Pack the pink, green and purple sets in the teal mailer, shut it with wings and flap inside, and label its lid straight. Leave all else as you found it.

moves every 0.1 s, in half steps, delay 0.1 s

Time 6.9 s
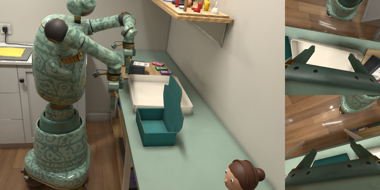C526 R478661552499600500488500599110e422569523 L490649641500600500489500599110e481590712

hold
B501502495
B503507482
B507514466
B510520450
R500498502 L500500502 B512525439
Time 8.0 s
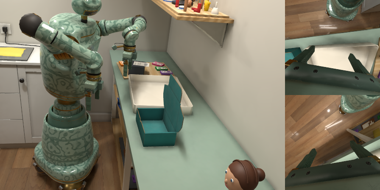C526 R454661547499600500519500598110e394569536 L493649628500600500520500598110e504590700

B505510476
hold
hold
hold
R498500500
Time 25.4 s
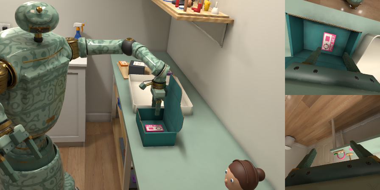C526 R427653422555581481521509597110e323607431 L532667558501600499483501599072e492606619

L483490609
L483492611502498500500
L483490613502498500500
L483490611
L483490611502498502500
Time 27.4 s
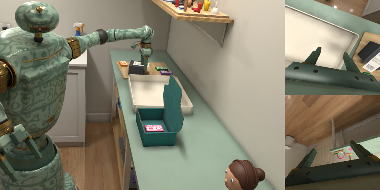C526 R426653422555581481521509597110e323607431 L516654673500600499477501597072e445614678

L490492563502498500500e496502502
L495494544e498500500
L498496524e500500500
Le500500500
hold
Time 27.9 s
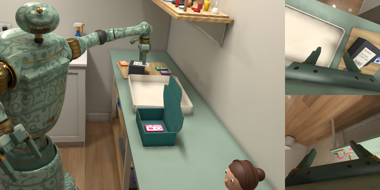C526 R427653422555581481521509597110e323608431 L514653688500600500476500597072e444614679

hold
hold
L500500500
B501505500
B501514500
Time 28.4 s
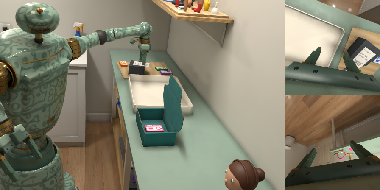C526 R427653422555581481521509597110e323608431 L514653688500600500476500597072e444614679

B502524500
B503533501
B504541501
B505547501
B506553501
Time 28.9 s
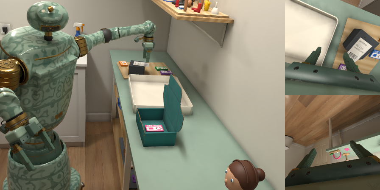C526 R435653436555581481521509597110e330608443 L521653703500600500476500597072e450614691

B506557502
B506559502
B506559501
B506557501
B505553501
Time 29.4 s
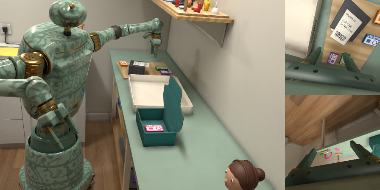C526 R450653464555581481521509597110e346608469 L536653731500600500475500597072e464614718

B505549501
B504542501
B503534501
B502525501
B502516500
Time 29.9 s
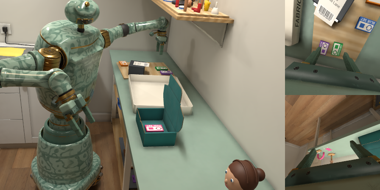C526 R462653484555581481520509598110e358608490 L546653752500600500475500597072e476614740

hold
hold
hold
hold
hold
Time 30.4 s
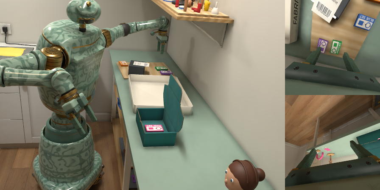C526 R463653486555581481520509598110e360608494 L547653754500600500475500597072e478614743

R500502500 L500502500
R500514498e504470504 L500512498e498498500
R500530498e511442509 L500530500e496500500
R502540502e519432515 L500544502500500502500e496498500
R504538502e527432520 L500540500e494486498
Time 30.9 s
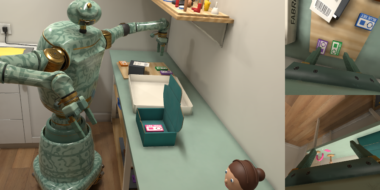C526 R463658486555581481521508597110e360602495 L547657754500600500475500597072e477614744

R500526500e530430530 L498528500500500500500e493464492
Re528432534 L498510500500500498500e493446488
R498498502e520454523 Le497460490
L498496502
R498500500500500500500
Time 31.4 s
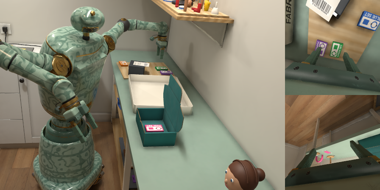C526 R463662486555581481521508597110e367585501 L547662754500600500475500597072e476606742

R498502500 L498500500
L502502502
L515510519
L528524536
L533544542
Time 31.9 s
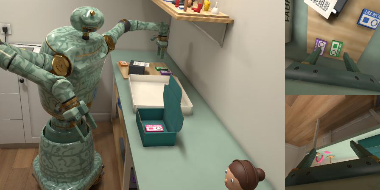C526 R463662486555581481521508597110e367585501 L549663756500600500475500597072e478608741

L529556538
L518558527
L509554513
L502534504
hold
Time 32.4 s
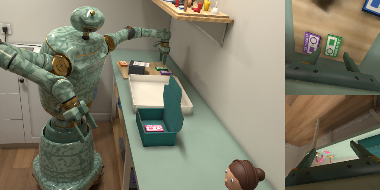C526 R463662486555581481521508597110e367585501 L555677763499600500475500597072e486619739

hold
hold
L500526500
L500550500
L498560500
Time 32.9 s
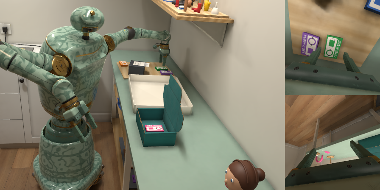C526 R463662486555581481521508597110e367585501 L555681763500600500475500597072e487619739

L498552498
L498530498
hold
hold
hold
L500500500500500500481
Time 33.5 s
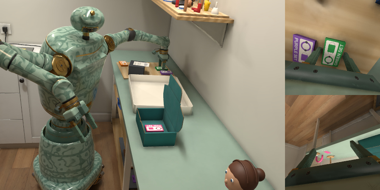C526 R463662486555581481521508597110e367585501 L554690763500600500475500597072e487621739

hold
hold
hold
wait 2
L500492500
L500462500
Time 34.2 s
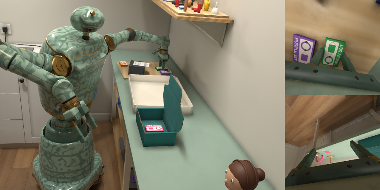C526 R463662486555581481521508597110e367585501 L554690763500600500475500597055e488621739

L498426498500500500497
L495404486
L492402470
L486430439500502500500
L480462407e464456508
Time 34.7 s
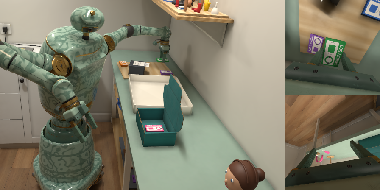C526 R463662486555581481521508597110e367585501 L554671760500600500475500597055e484615740

L475486391498502500500
L475496387
L475500385
L477500385498502502500
L475500385
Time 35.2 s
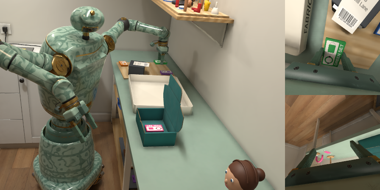C526 R463662486555581481521508597110e367585501 L547666730501600501476499597055e476605741

L475500385e510504497
L475500385498502500500e520514497
L477500385e528522496
L477502385e542536493
L475502387496502502500e554566491
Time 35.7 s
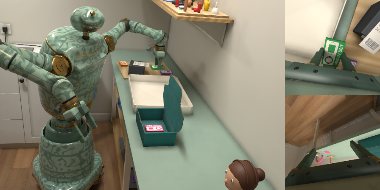C526 R463662486555581481521508597110e367585501 L541666700501600501478499597055e480606740

L475502397
L478502411e568644470
L482500413e573626453
L483498399500502500500e578570443
L479498389e582526433
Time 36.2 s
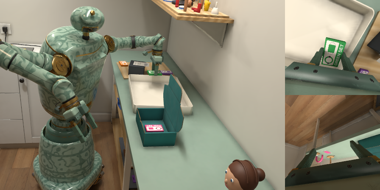C526 R463662486555581481521508597110e368585501 L535666674500600500479500598055e496632734

L477498387500502500500e576502433
L475498387e573490427
L475498389e569482423
L475498387e565474418
L475498387498502502500e560466410
